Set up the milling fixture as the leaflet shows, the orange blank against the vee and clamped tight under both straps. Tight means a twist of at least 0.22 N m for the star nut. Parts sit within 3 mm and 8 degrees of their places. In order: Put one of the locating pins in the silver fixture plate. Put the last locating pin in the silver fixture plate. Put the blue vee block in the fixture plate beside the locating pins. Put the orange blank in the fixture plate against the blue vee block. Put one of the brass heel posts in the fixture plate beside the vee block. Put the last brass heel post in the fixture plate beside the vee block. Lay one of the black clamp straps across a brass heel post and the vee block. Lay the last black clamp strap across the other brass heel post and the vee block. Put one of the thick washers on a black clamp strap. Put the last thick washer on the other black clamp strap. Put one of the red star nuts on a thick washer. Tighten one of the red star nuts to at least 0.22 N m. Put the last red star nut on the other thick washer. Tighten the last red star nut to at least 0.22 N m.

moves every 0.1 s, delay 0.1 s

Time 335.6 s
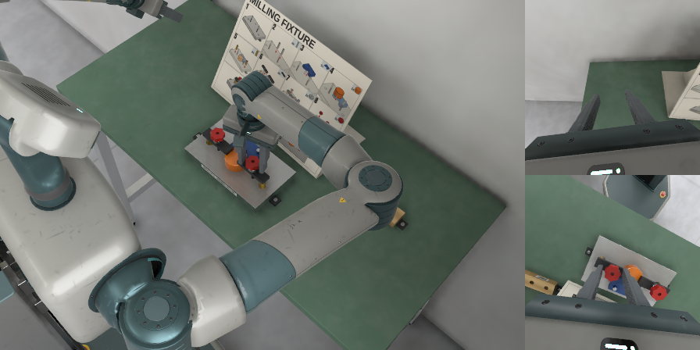C557 R495794449500600500403500526046e547719382 L436778565536577553582500443060e331710506

R500499499500460500500
R500499498500481500500
hold
hold
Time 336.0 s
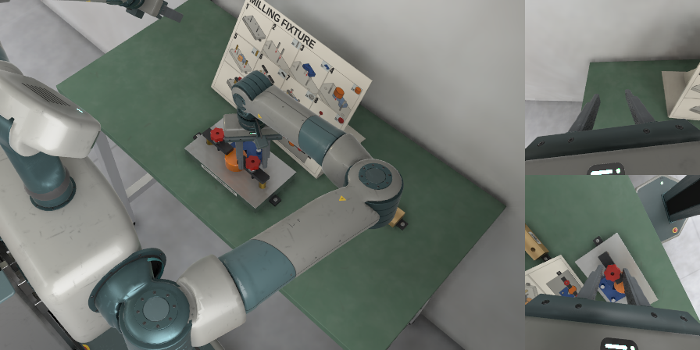C557 R495794449500600500400500491046e547718382 L436778565536577553582500443060e331710506

hold
R500499499500500500460
R499499499500500500460
R499499499500500500461
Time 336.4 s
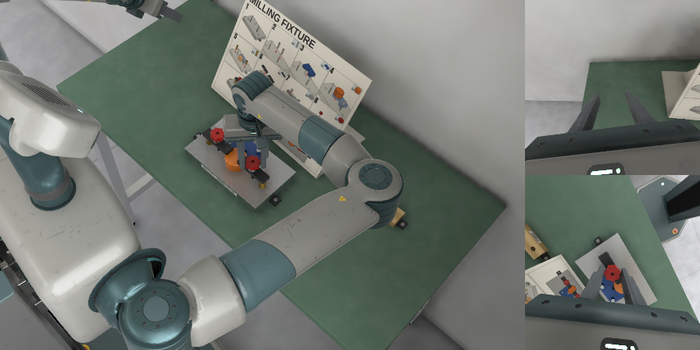C557 R495794448500600500400500491035e547718382 L436778565536577553582500443060e331710506

hold
R499499499500512500500
R499499499500534500500
R499499499500556500500
R500499499500569500500
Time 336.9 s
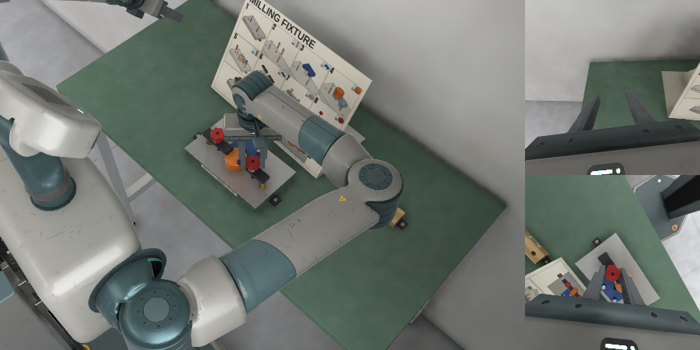C557 R495794448500600500401500510035e547719382 L436778565536577553582500443060e331710506

R500499499500573500500
R500499499500574500500
R500499499500574500500
R500499499500575500500
